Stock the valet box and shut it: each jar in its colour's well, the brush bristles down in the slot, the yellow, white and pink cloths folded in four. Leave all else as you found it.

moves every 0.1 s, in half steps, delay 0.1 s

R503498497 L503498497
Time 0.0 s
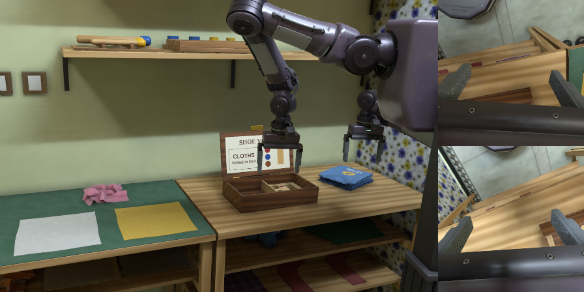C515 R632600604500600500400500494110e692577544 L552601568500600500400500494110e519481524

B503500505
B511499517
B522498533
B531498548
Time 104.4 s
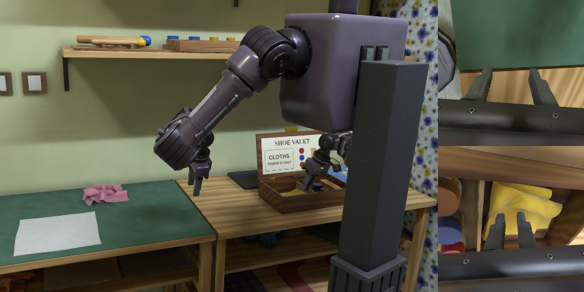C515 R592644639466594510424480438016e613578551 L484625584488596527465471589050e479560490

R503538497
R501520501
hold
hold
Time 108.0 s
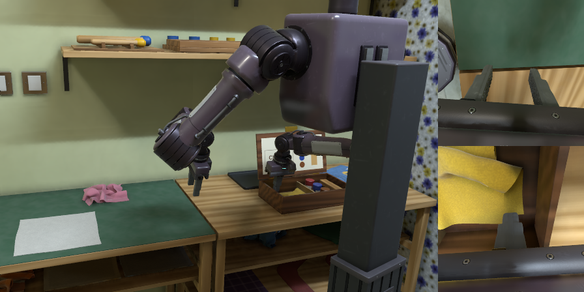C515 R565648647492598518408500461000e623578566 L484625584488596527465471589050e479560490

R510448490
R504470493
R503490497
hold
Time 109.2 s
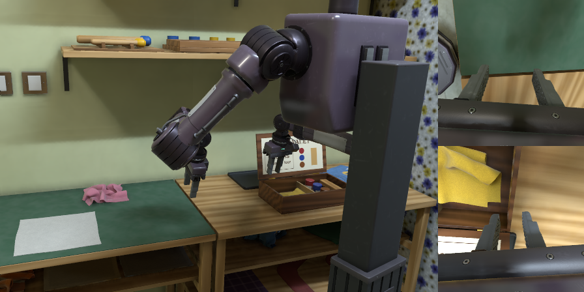C515 R557624633489598519419503441038e624579557 L480625582486596526465471589060e478559488

R433500431508432497500 L483498486
R430498428508432497500 L481498488500500503500
R429500430510434498500 L483498486500500503500
R431500430508434500500 L484498488499500501500
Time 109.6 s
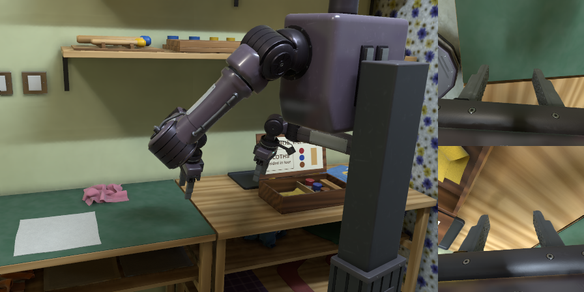C515 R541624618482597519459510409060e626579559 L476625579485596526465471589060e477558486

R431500430507432498500 L487498490499500501500
R430500428507432498500 L490498493
R433498431510436498500 L493498493500500503500
R444498439507446498500 L494498492
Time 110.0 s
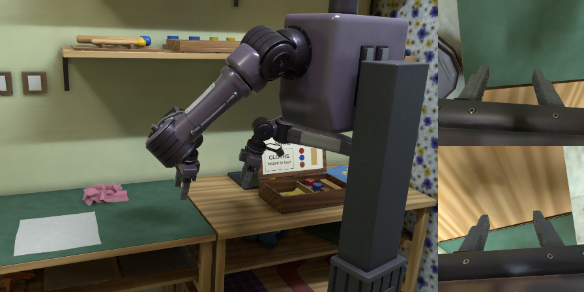C515 R526625603475596514509516402060e623578564 L473625577484596525465471589060e476557484

R460500454504458498500 L497498494
R478498474503476500500 L500498497
hold
hold
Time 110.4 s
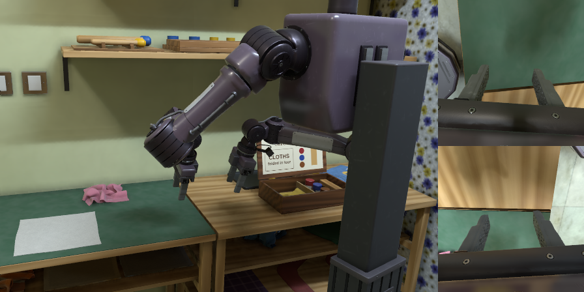C515 R518625595473596511534520408060e617578567 L472625576483595525466471589060e475556483

hold
hold
hold
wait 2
R504498501
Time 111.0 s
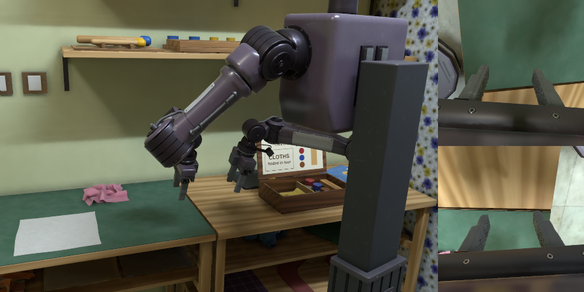C515 R518625595473596511534520408060e617578567 L472625576483595525466471589060e475556483

hold
hold
hold
B501502500
B502506500
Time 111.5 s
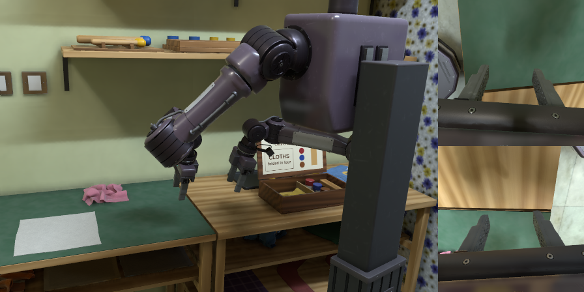C515 R518625595473596511534520408060e617578567 L472625576483595525466471589060e475556483

B505514500
B508522500
R496500496500500500500 B511529500
B513535500
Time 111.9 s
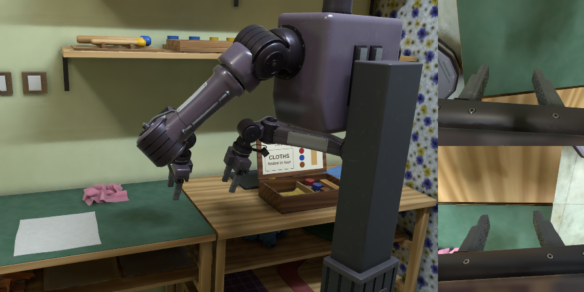C515 R514624594472596510534520408060e612578565 L467624575483595525466471589060e470556482

B516540499
B518545499
B519550500
B520554500
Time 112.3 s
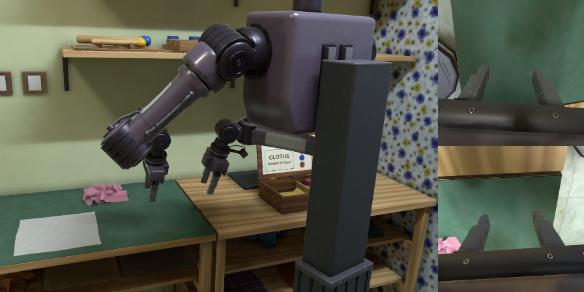C515 R492625588472596510534520408060e594578561 L446625570483595525466471589060e452556477

B521557500
B522559500
B523560500
B523561499
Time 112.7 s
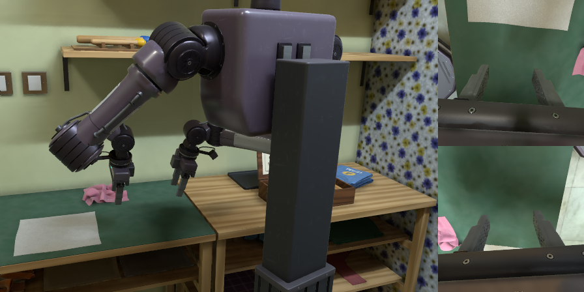C515 R466625581473596510534520408060e569578553 L419625562483595525466471589060e426556470

B523560499
B522558500
B521556500
B520554500
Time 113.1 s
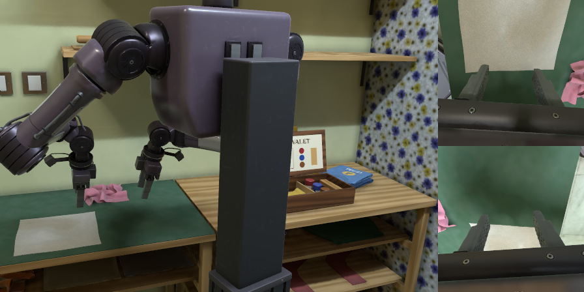C515 R439625574473596510534520408060e541578546 L392625555484595525466471589060e399556463

B519549500
B517544500
B514539499
B512533499
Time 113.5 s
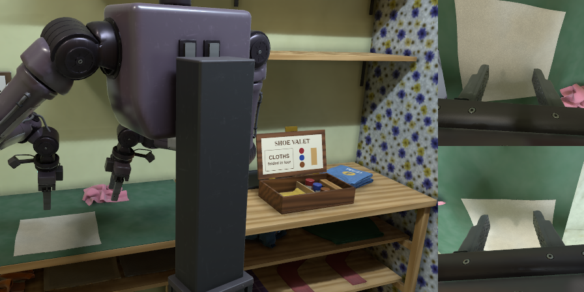C515 R419625568473596511533520408060e519578540 L373625550484595525466471589060e376556457

R506498500 B510526500
B507519500
B505512500
hold
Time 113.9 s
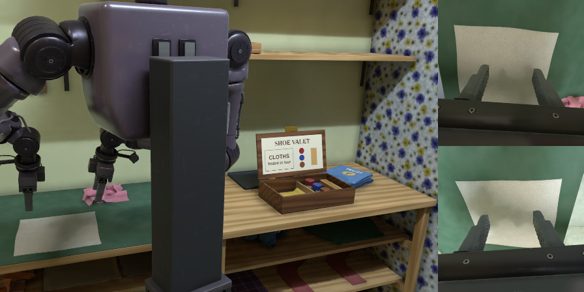C515 R406625565473596511533520408060e507578536 L360625546484595525466471589060e364556453

hold
hold
hold
hold
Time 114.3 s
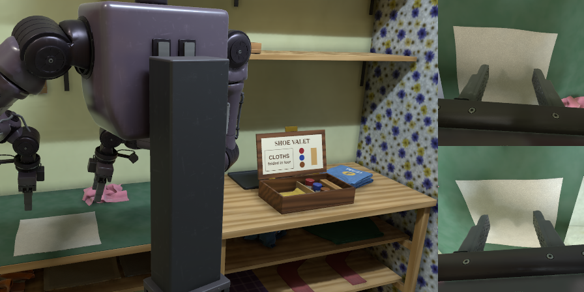C515 R406625565473596510533520408060e505578536 L360625547483595525466471589060e362556453

hold
hold
hold
hold
